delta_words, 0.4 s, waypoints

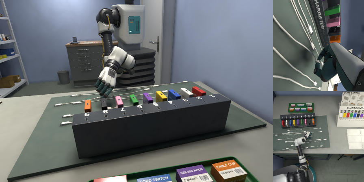R -169 300 641, -58 79 -18, 28 -2 -96, 2, tips 18 34 107, 18 56 108, 6 45 63, -10 44 56, -22 42 50. Base. Camera 347, -1 39 92, 100 2 0

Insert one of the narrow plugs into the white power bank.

R right 98 up 27 near 21 tipaway 5 cw 1 tipright 26 close 2t502518488i503484489m500500500r500500500l501500501 B500500500
